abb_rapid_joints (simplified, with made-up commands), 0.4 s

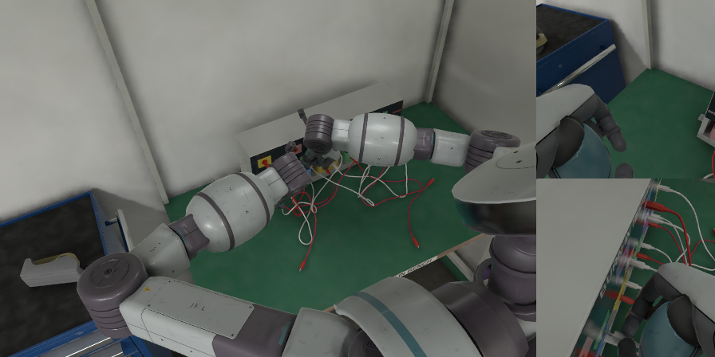R joints 70 28 -70 85 41 -93 151, 794 -103 120, 34 38 -86, -1 -91 -41, 0, tips 25 43 133, 28 67 135, 9 56 78. L joints 88 44 -92 119 47 -94 142, 636 130 214, 17 -29 -94, -50 -85 18, 7, tips 24 -39 133, 26 -78 135, 9 -55 92. Torso joints 553. Base. Camera -124 405 1190, 64 -25 -73, -43 -90 -8
T_ROB_R: MoveAbsJ [69.6,27.9,-69.6,85.1,41.4,-93.3,151.4], v10, fine, tool0;
T_ROB_R: g_MoveTo 0.0;
T_ROB_R: Set_thumb [25.2,42.5,133.1];
T_ROB_R: Set_index [28.1,66.5,135.1];
T_ROB_R: Set_middle [8.7,56.1,77.9];
T_ROB_L: MoveAbsJ [87.9,44.4,-92.0,118.6,47.4,-94.5,141.9], v10, fine, tool0;
T_ROB_L: g_MoveTo 7.2;
T_ROB_L: Set_thumb [23.9,-38.7,133.4];
T_ROB_L: Set_index [26.3,-78.0,135.4];
T_ROB_L: Set_middle [8.7,-54.6,92.4];
Set_torso [553.3];
Set_base [0.0,0.0,0.0];

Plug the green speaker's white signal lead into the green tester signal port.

T_ROB_R: MoveAbsJ [69.8,27.4,-69.4,83.7,41.2,-92.8,150.7], v20, fine, tool0;
T_ROB_R: Set_thumb [26.1,50.0,130.0];
T_ROB_R: Set_index [29.0,57.9,130.2];
T_ROB_R: Set_middle [8.7,56.2,78.6];
T_ROB_L: MoveAbsJ [87.8,44.4,-92.0,118.5,47.4,-94.4,141.8], v10, fine, tool0;
T_ROB_L: g_MoveTo 7.0;
T_ROB_L: Set_index [26.3,-77.8,135.4];
T_ROB_L: Set_middle [8.8,-54.7,92.5];
